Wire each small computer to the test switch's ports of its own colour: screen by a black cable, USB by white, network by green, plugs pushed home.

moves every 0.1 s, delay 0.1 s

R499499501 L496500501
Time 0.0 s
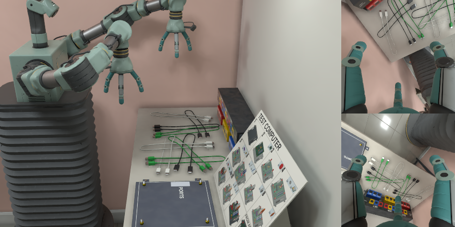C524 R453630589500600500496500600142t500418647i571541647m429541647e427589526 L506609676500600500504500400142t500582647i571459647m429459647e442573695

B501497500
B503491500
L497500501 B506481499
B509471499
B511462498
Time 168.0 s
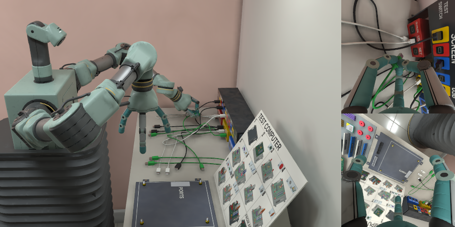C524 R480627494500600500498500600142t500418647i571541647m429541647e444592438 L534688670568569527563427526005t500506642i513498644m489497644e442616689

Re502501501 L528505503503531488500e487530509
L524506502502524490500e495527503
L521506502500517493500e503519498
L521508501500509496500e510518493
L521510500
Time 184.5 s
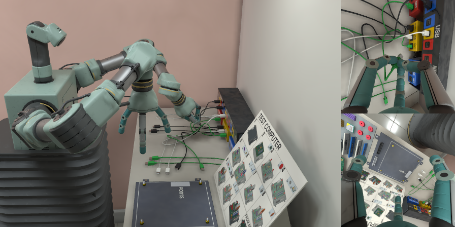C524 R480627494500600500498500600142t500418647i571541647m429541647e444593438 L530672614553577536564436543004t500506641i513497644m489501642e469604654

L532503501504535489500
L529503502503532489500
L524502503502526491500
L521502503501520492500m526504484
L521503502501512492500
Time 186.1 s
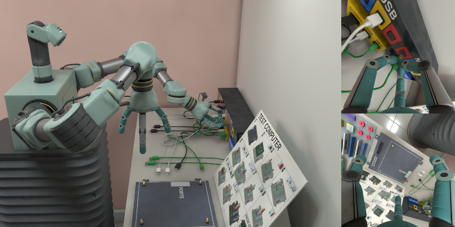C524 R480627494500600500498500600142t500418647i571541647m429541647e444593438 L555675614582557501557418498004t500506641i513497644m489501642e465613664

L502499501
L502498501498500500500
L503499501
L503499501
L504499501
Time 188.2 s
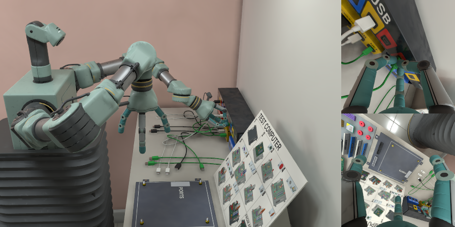C524 R479627494500600500498500600142t500418647i571541647m429541647e445593438 L560675614582557498557418500003t500504640i513496644m489500642e467616663

hold
L504500500t500494497i479510486m518507489
L501500500t500498499i492504496m507501497
L498500500t500501500i501500500m500499500
L498500500t500502500i501499500m499499500
L498499500t500503500i502499500m498498500
L496495500
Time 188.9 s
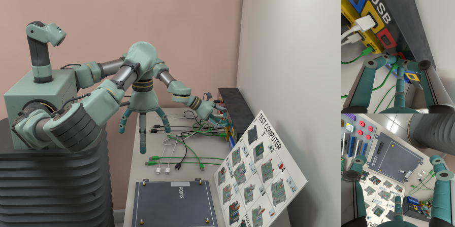C524 R480627494500600500498500600142t500418647i571541647m429541647e445593438 L560675614583556498556417500007t500506640i515495644m487500642e466616663

L493490500t500503500i502498500m498498500
L486485500t500509503i504495501m496494502
L479482502t500507506i499497502m499493504e492485508
L468483508501500502500t500506506
L458484517501500504500t500501503
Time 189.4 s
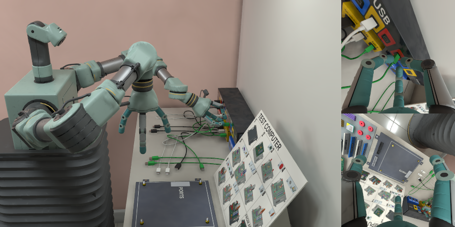C524 R480627494500600500498500600142t500418647i571541647m429541647e444593438 L555671614583556498556417500019t500515645i518491646m484493645e465613665

L451487527501501507500t500499501i496502500m503501501
L449489536501501508500t500497499i496502499m503501499e462485537
L456492547501503507500t500490496i488507494m512506494e455491541
L465494555501505506500t500498499i497501499m503501499e451498541
L478496562500506504500t500495498i493504497m507504497e449510541
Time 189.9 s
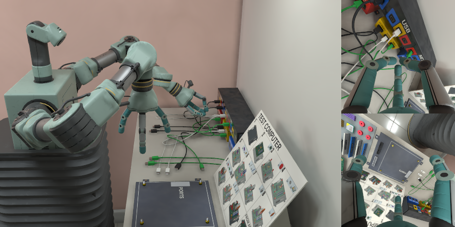C524 R479627494500600500498500600142t500418647i571541647m429541647e444593438 L536666629577563497563423497004t500510644i509495644m491495643e450605680

L486497565500506503500t500505502i505497503m495498503e451515536
L491498567500506502500e455519530
L493498567500506502500i505497503e460518524
L493499567500506502500
L494500566501507502500
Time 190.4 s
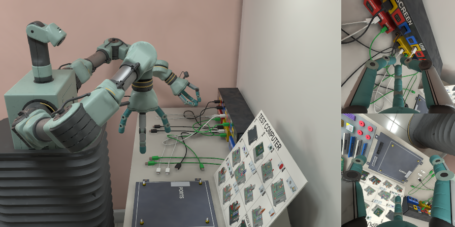C524 R480627494500600500498500600142t500418647i571541647m429541647e444593438 L531666657574567490567426492012t500514646i512493646m488493646e428611696

L496504566501508502500
L499510563501508503500e491514505
L505523555501509503500
L511534544501511503500
L516540531501511502500
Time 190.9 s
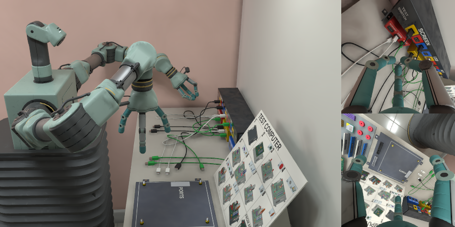C524 R479627494500600500498500600142t500418647i571541647m429541647e444593438 L530669682570570484568428484013t500514646i513493647m487493646e420617700

L518539519501510502500
L516535509501509501500
L514530502501508500500
L510522499
L507514498500503499500
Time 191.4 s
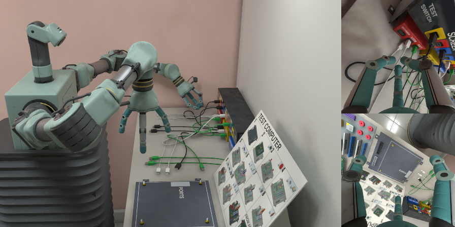C524 R480627494500600500498500600142t500418647i571541647m429541647e444593438 L538688691564572473567431473013t500514646i513493647m487493646e431626696

L503506498500502500500
L501502498
hold
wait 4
L499497499
hold
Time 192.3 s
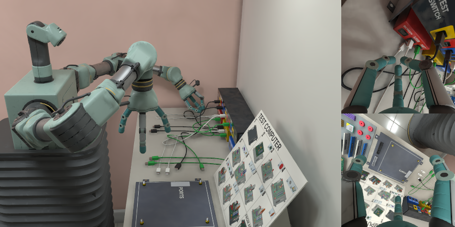C524 R480627494500600500498500600142t500418647i571541647m429541647e444593438 L539691691564572472566430471013t500514646i513493647m487493646e435629694

L499497499
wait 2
L507501498501504500500
L514505496501508501500
L519509494501511501500
L517512494501509501500
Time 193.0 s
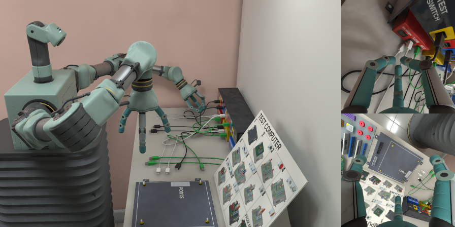C524 R479627494500600500498500600142t500418647i571541647m429541647e444593438 L542691690562572470565431468013t500514646i513493647m487493646e438630691

L512513494500506500500
L507513494
L503512496500501500500
L501509496
L500505498
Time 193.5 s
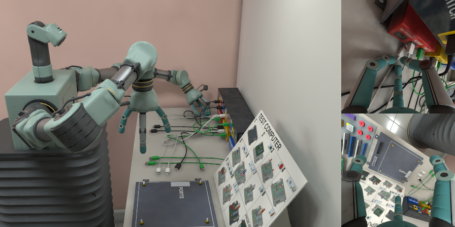C524 R480627494500600500498500600142t500418647i571541647m429541647e444593438 L547698688559573464562431463013t500514646i513493647m487493646e449637683

hold
Lm500499501
hold
Lm500498501
Lt500497501i497500501m503500501
Lt500496501i496501501m504501501
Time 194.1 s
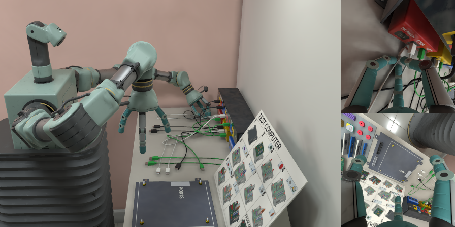C524 R480627494500600500498500600142t500418647i571541647m429541647e444593438 L548699688559573465563431463011t500514646i512494646m488494646e450638682

L499501499t500495500i496501500m504501500
L499502499t500494499i495502500m505502500
Lt500494499i495501500m505502500
L498501499t500495500i495501500m505501500
L497501500500499500500t500494500i494501500m506501500
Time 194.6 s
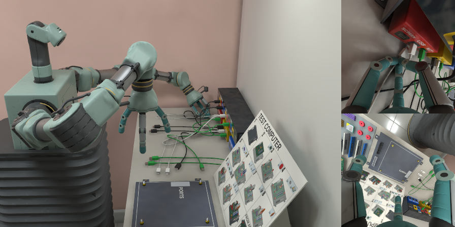C524 R479627494500600500498500600142t500418647i571541647m429541647e444593438 L548699688559573465562431463001t500509647i508498647m492497647e450638682

L495501502500495500500t500493499i493502499m507502499
L492501505501489501500t500494498i495501498m505501498
L489502510501484501500t500490495i490503495m510504495
L486501513501480501500t500487493i485505492m515505492
L486501514500480500500t500484491i482507489m518507489
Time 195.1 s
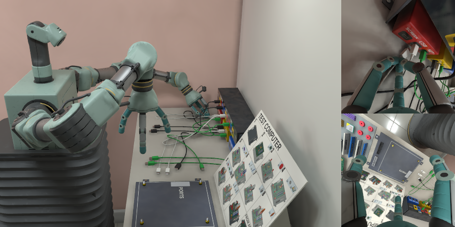C524 R480627494500600500498500600142t500418647i571541647m429541647e444593438 L547699689561573469565432467000t500507649i507499648m493499648e445636686

L487501513500481500500
L490501510500486500500
L492501506500490500500t500485492
hold
hold
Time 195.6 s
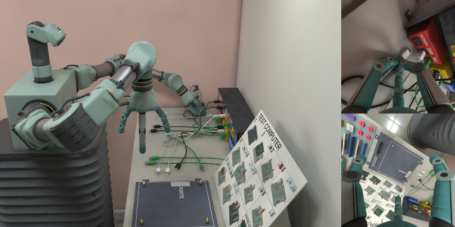C524 R479627494500600500498500600142t500418647i571541647m429541647e444593438 L543699695567573487571431486000t500507649i506498648m493498648e438631692

L497501501
hold
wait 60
L497500501t500486492i484507490m516507490
L497499501t500496495i493502494m507502494
Lt500509498i506494498m494494498
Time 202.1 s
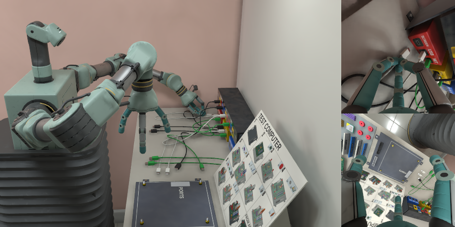C524 R480627494500600500498500600142t500418647i571541647m429541647e444593438 L542699695568573488571431487000t500507649i506498648m493498648e437630692

L498498500t500516500i512491499m488491499
L499494499500500497500t500513500i513490500m487490500
L501489498499500494500i512491501m488491501
L506485498498499490500i510493501m491493501
L511483497498499489500i505497501m496497501
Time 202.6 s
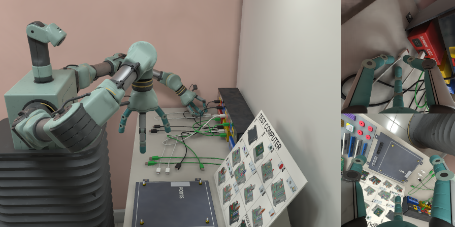C524 R480627494500600500498500600142t500418647i571541647m429541647e444593438 L542698695569571488570430487026t500521647i518490646m482490646e436630693

L512486496498500489500i499501500m501501500
L510490497498500490500i497502500m503502500
L506495498499500493500i497502500
hold
Li499501500
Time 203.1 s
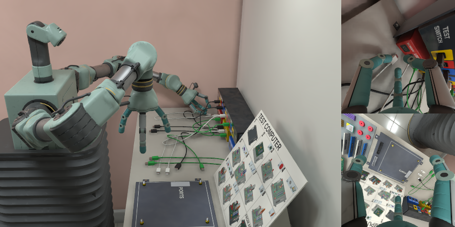C524 R480627494500600500498500600142t500418647i571541647m429541647e444593438 L547693694579560486559420490029t500522647i520488646m480488646e434634694

hold
hold
L501500500500503500500
L503502500500505500500
L504506499
L504509498
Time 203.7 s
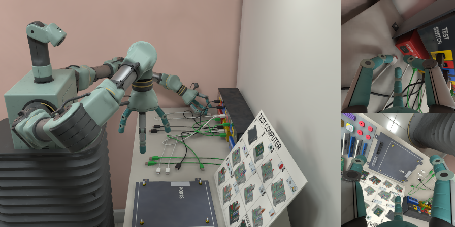C524 R480627494500600500498500600142t500418647i571541647m429541647e444593438 L548694695579559484558419488028t500522647i519489646m481489646e435636693

L503510498500501500500
L501510498t500496500i497502500m503502500
L500507498t500496499i496502499m504503499
L499505499t500489495i486508493m513508493
Lt500498499i497501499m502501499
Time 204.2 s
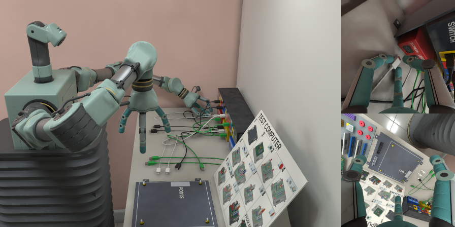C524 R480627494500600500498500600142t500418647i571541647m429541647e444593438 L550698694579559482557419487022t500519646i517491646m483491646e437640691

L499501499t500493497i490504496m509504496
Lt500489495i483508491m517508491
Li484507491m517507491
Lt500489494i478509486m522509486
L499497499t500490494i475509483m525509484
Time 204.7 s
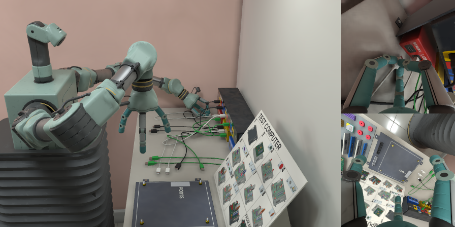C524 R480627494500600500498500600142t500418647i571541647m429541647e444593438 L550700694579559482558419487007t500507641i513497644m486497644e438641691

L499495499m525509483
L499491499
L498487499
L497483500
L494480501
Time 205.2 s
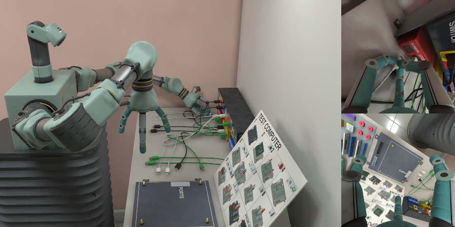C524 R480627494500600500498500600142t500418647i571541647m429541647e444593438 L550698694579559482557419487005t500505640i513498643m487498643e437640691

L493479501i475508483m525508484
L493484500t500492495
hold
hold
L499498499
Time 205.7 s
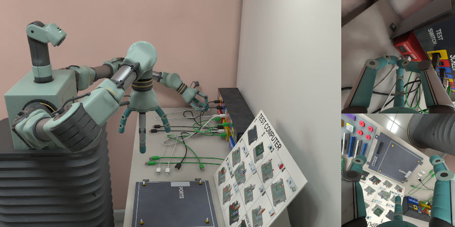C524 R479627494500600500498500600142t500418647i571541647m429541647e444593438 L548691695579559482557419487005t500505640i513498643m487498643e434635693

Lm526507483
L499496499
L495488498500499500500e500489502
L491477497500498501500i474507483
L485461496501496503500
L481449494501495505500
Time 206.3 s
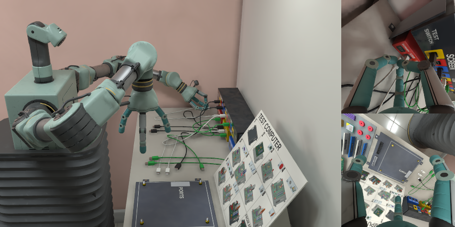C524 R480627494500600500498500600142t500418647i571541647m429541647e444593438 L547689695579559483558419488005t500505640i513498643m487497643e433632694

L481440492501495505500
L483436489501495504500
L488434488500495503500e488473503
L492433486500495503500e492475500
L495433484500495502500
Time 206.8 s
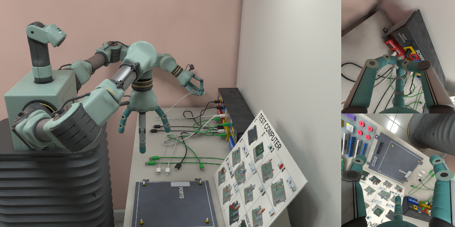C524 R479627494500600500498500600142t500418647i571541647m429541647e444593438 L540668692576564489563423490005t500505640i513497643m487497643e425615698

L497435481501496502500
L498439472501496502500m527506483
L498446462500495502500
L499460450500495501500
L500474441500495501500e516472483
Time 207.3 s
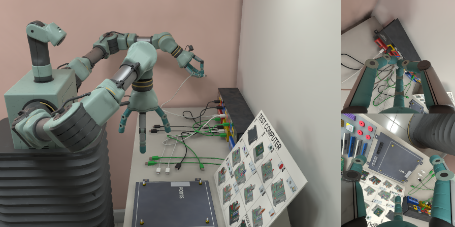C524 R480627494500600500498500600142t500418647i571541647m429541647e444593438 L538638682575566495566425495005t500505640i513497643m487497643e425603696

L501491436500496500500t500493496e520475481
L501502435500496500500i473506483e525479479
L503515436500496500500i473506482
L505524439500496500500
L507535445499497499500
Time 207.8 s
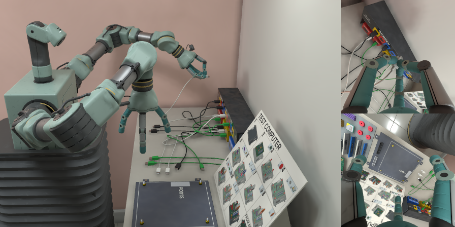C524 R480627494500600500498500600142t500418647i571541647m429541647e444593438 L539634656574567500567426500005t500505640i513497643m487497643e432593688

L509542452498498498500m527507482
L511549461498499498500
L512553468498499498500e535523481
L512554474499499498500t500494496e533526481
L512551477499499498500m528506482e530528482
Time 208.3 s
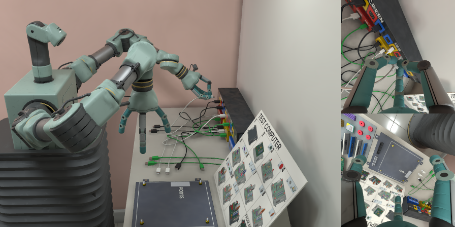C524 R480627494500600500498500600142t500418647i571541647m429541647e444593438 L544653636575566502566425503005t500505641i513497643m487497643e447598680

L512544482499499498500e526529484
L513535486499500497500e521525486
L515525492499500496500i472506482e517522488
L517517497500500495500
L516510499500500495500
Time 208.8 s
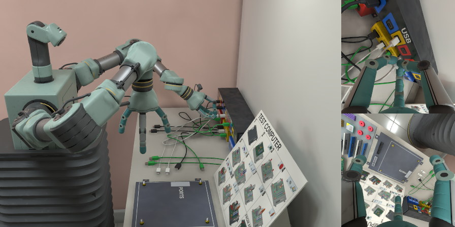C524 R480627494500600500498500600142t500418647i571541647m429541647e444593438 L549671628577563502563423505005t500505640i513497643m487497643e457609673

L513505500500500496500i472506481
hold
L503499501t500495497
Lm528506481
hold
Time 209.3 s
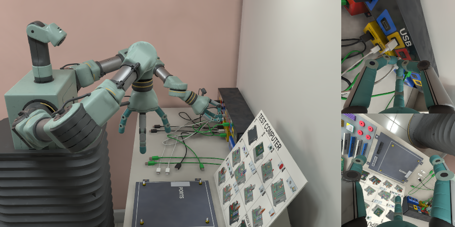C524 R480627494500600500498500600142t500418647i571541647m429541647e444593438 L556675628581559502559419505005t500505640i513497643m487497643e460613671

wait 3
L498499501
Lm529506481
hold
hold
L500499500501499500500
L502499500
L503499500t500496498
L503499500i471506480
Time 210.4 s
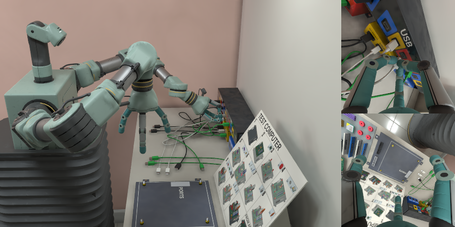C524 R480627494500600500498500600142t500418647i571541647m429541647e444593438 L556675628581559503559419505005t500505641i513497643m487497643e460613671

L503499500
L503498500
L503498500t500489493i474511483m526511483
L504499500
Lt500489493
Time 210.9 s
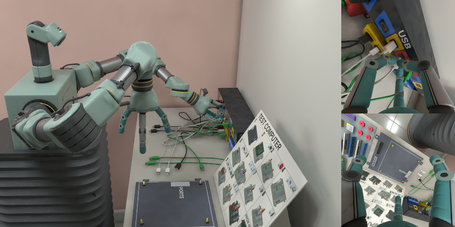C524 R480627494500600500498500600142t500418647i571541647m429541647e444593438 L558675628581559503559419505005t500505641i513497643m487497643e461614670

hold
hold
L503499501
L505499501
L507499501
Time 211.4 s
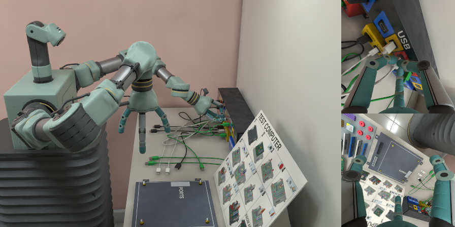C524 R479627494500600500498500600142t500418647i571541647m429541647e444593438 L558675628581559503559419505004t500505641i513497644m487497644e461614670

L508499500
L509500500
L510500501
L511500501
L511500501
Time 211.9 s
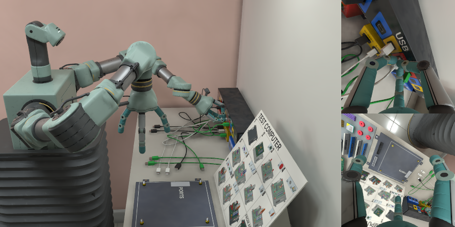C524 R479627494500600500498500600142t500418647i571541647m429541647e445593438 L560675628580559503559420505004t500504640i512497644m487497644e462614668

hold
hold
L510500501
hold
hold
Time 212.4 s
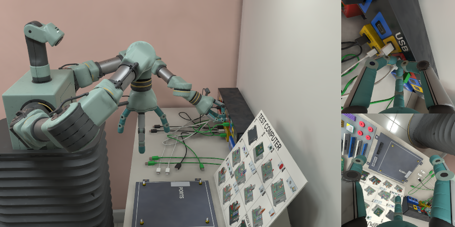C524 R479627494500600500498500600142t500418647i571541647m429541647e445593438 L560675628580560504560420505004t500503640i512496644m487497644e463614668

Li474512482
L509500501t500493496i480509488m521509488
L503500501t500498499i493503497m508503497
L497500501t500501500i501500500m499500500
L496500501t500502500i501499500m498500500
L496500500t500503500i502499500m498499500
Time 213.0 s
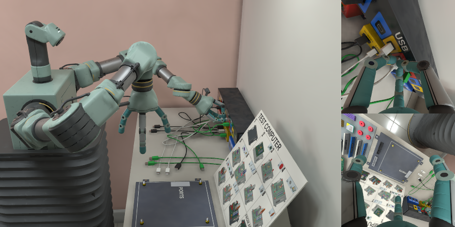C524 R480627494500600500498500600142t500418647i571541647m429541647e445593438 L560675628580559503559420505006t500504640i514495644m486496644e463614668

L495495500e498494501
L492490500t500503500i503497500m498498500
L486485500t500510503i505494501m496496501
L479483500t500512505i505494502m497495502
L467482501500500503500t500511505i503496502
